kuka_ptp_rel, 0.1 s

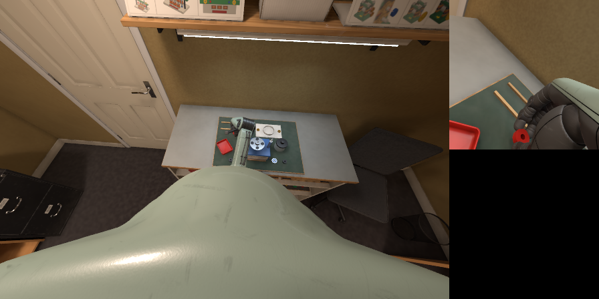R joints 10 15 86 14 -67 -23, 673 -44 86, -1 0 -100, 98 20 0, 15, tips 19 39 148, 31 73 149, 8 74 150, -13 52 67. Torso joints 833. Camera 95 3 915, 47 2 -88, 4 -100 0

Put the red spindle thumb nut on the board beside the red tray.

PTP_REL {A1 -0.93, A2 -0.45, A3 -1.73, A4 -2.55, A5 2.97, A6 4.55}
GRIP(0.4)
